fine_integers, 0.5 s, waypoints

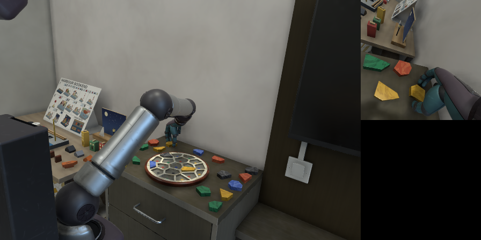R 699 83 21, 0 0 -100, 60 80 0, 47, tips 15 16 124, 23 77 125, 6 78 125, -10 40 66, -21 39 60. Base. Camera -351 -512 548, 84 44 -32, 48 -87 6
69925,8345,2121,9994,29750,25,4653,1496,1569,12447,2334,7690,12518,594,7755,12547,-957,4048,6600,-2083,3901,5997,0,0,0

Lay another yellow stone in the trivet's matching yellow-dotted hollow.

69902,8357,1917,9998,29752,27,4642,1510,1553,12442,2331,7695,12516,687,7753,12541,-958,4046,6604,-2059,3905,6010,-16,-26,-1
